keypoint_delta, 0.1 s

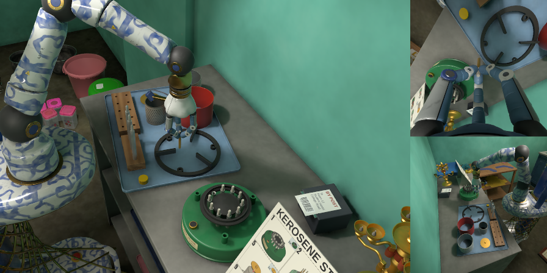R -42 845 936, -1 100 1, 73 0 69, 2, tips 0 -10 146, 8 4 146, -7 4 146. Base. Camera 1052, 3 68 74, 100 -4 0

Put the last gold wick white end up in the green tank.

R535490449503500502500500493t500512494i485492490m515491490
